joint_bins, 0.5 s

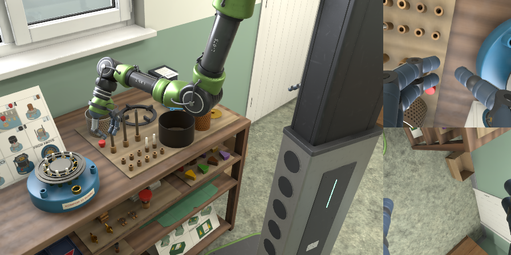R joints -2 -52 139 0 -94 -1, 212 -216 226, 55 3 -84, 84 5 55, 126, tips 0 -75 146, 12 74 147, -12 74 147. L joints 34 7 88 -35 -90 -104, 403 501 162, -2 -9 -100, -38 92 -8, 17, tips 0 18 146, 12 -17 146, -12 -17 147. Torso joints 806. Base. Camera -645 700 909, 73 -38 -57, -43 -90 3

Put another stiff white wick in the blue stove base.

128 128 128 128 128 128 255 128 128 128 128 128 128 128 128 128 77 114 119 127 133 161 34 128 128 128 128 128 128 128 128 128 128 128 128 128
